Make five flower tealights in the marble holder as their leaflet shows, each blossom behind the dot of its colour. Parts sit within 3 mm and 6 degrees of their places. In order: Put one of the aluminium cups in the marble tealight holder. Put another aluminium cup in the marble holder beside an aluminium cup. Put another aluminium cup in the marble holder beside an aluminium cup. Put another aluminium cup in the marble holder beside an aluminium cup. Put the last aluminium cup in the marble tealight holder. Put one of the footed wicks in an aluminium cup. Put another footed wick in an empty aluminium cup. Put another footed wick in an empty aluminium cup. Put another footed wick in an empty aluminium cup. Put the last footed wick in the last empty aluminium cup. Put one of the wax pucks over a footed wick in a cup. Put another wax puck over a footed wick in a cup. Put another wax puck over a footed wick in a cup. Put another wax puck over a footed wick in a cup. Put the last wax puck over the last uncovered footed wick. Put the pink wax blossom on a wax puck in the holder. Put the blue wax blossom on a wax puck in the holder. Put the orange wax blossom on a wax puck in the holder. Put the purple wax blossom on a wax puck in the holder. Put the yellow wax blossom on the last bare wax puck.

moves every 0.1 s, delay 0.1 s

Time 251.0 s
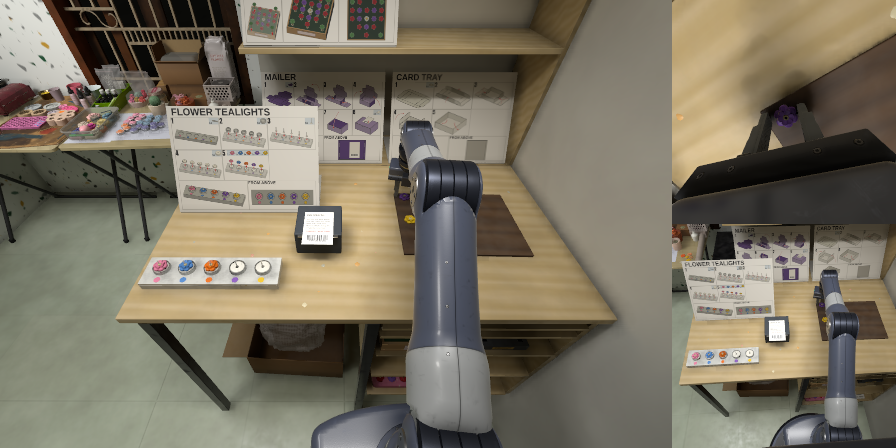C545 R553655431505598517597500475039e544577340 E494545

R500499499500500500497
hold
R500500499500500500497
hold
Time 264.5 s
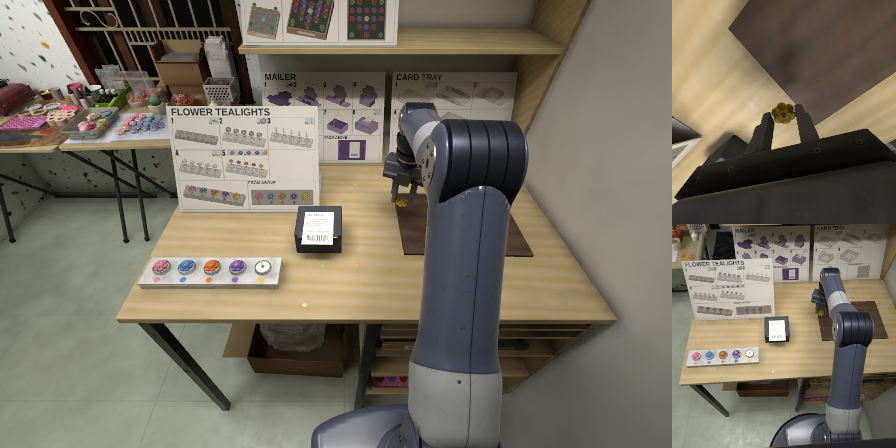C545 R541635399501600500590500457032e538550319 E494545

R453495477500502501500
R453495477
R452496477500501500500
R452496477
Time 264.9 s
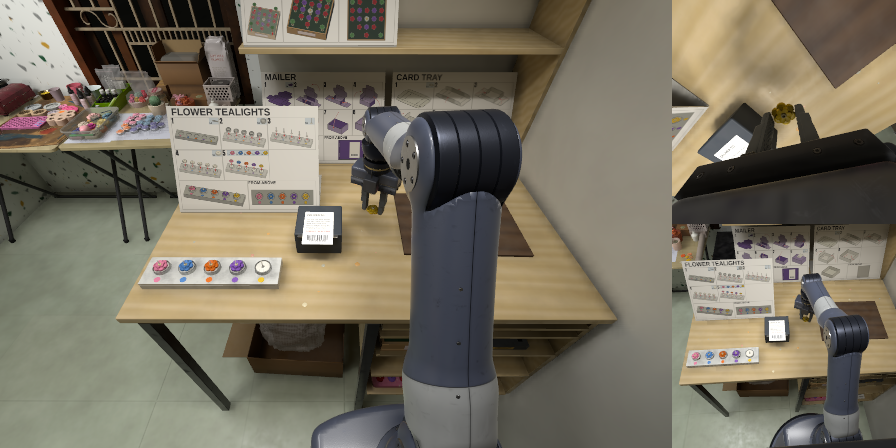C545 R521633389500600500589500455032e530544311 E494545

R453496477500501501500
R454495477500502501500
R453496477
R453495478500501500500
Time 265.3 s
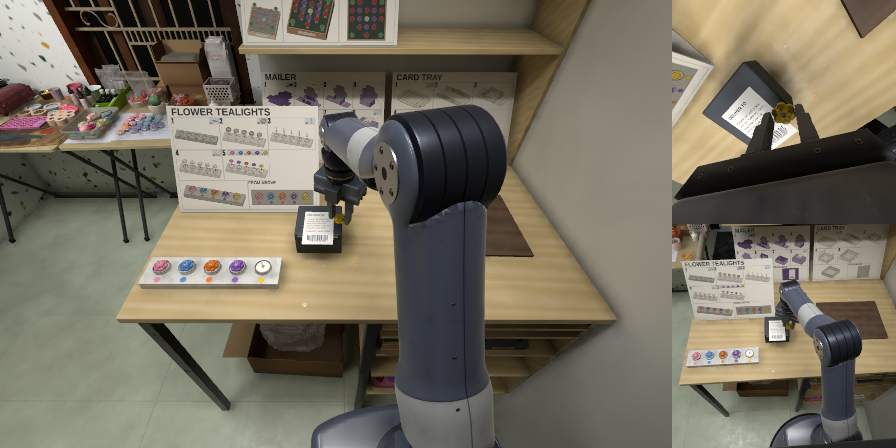C545 R500632379500600500588500453032e522541304 E494545

R453496477
R454496477499501501500
R453496477499502501500
R453497478
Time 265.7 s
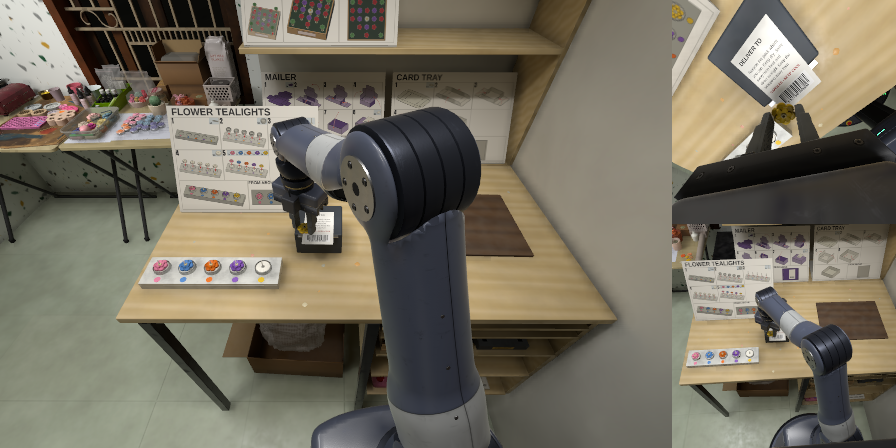C545 R479630369501600500588500452032e515540300 E494545

R455501478
R465512482500501501500
R476522488
R488523493
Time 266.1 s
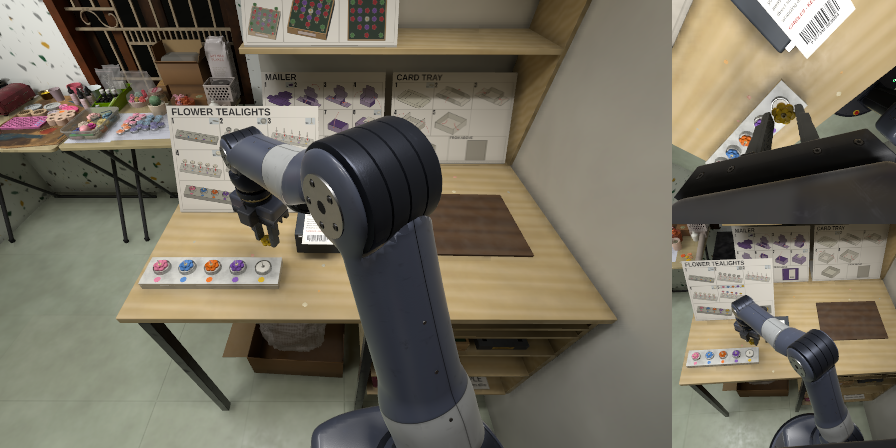C545 R460632360500600500587500450032e507541298 E494545

R496517497
R500508499
R501502500
hold
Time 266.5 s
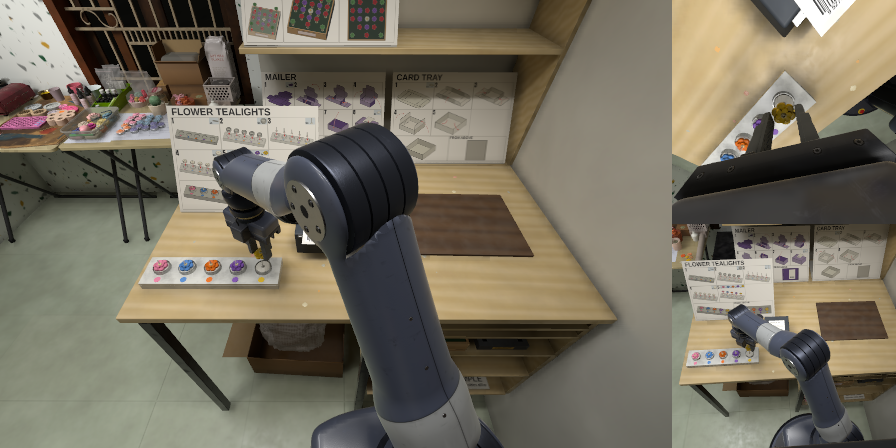C545 R456640358500600500587500450032e504544300 E494545

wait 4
R502499499
hold
hold
R501500500
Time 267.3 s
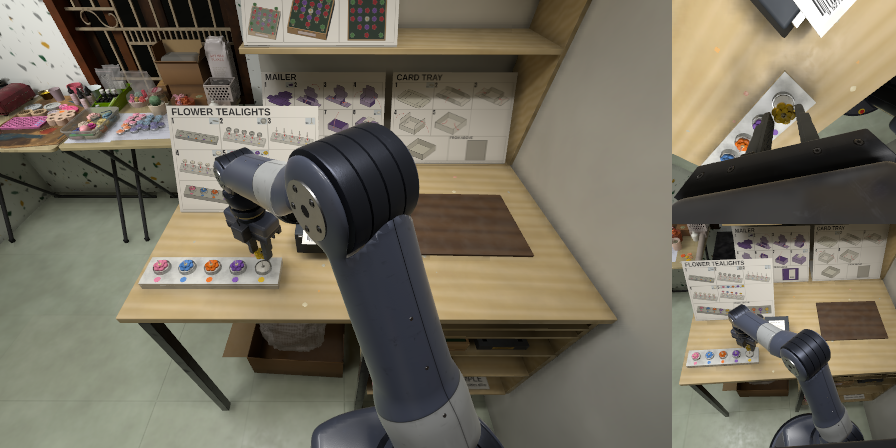C545 R457640359500600500587500450032e504543300 E494545

hold
hold
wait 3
R500501498500501500500
R498504497
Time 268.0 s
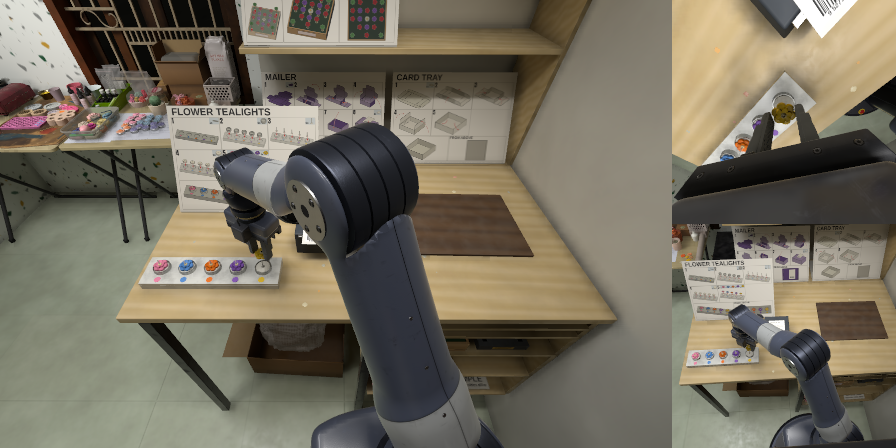C545 R456640359500600500586500450032e504544300 E494545

R498506497
R500507498
R501508499
R501511499
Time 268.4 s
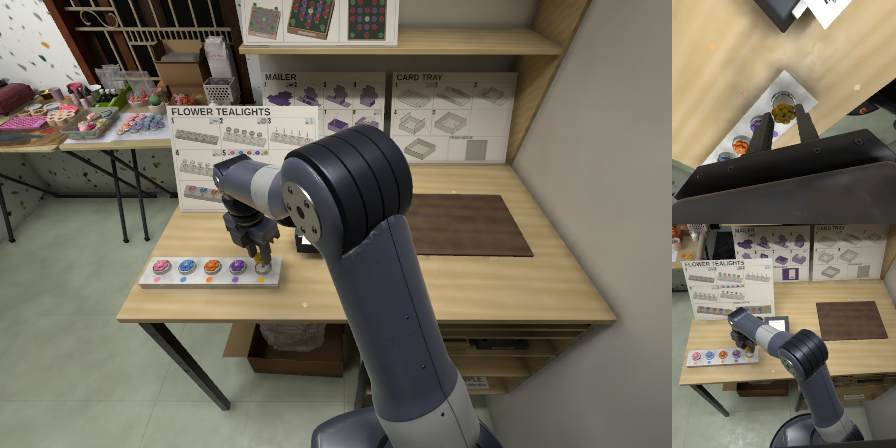C545 R456643358500600500586500449032e503544300 E494545

R501512500
R501512500
R501510500
R501506499
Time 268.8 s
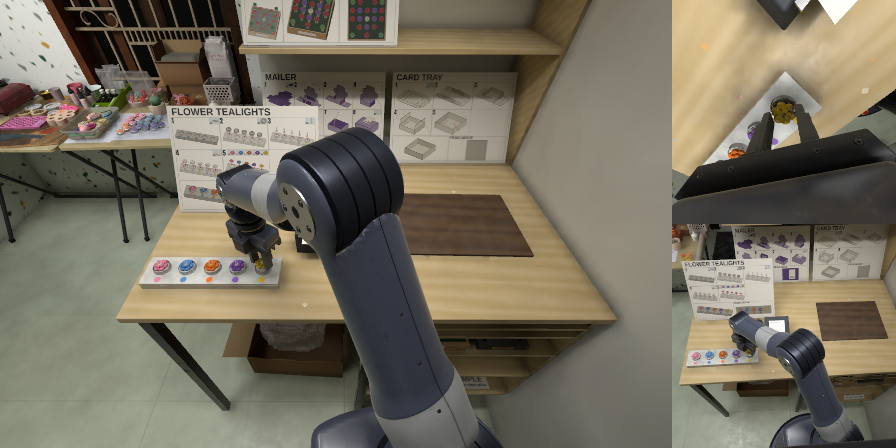C545 R456648358500600500586500449032e502546302 E494545

R501503499
R501501499501500500510
hold
hold
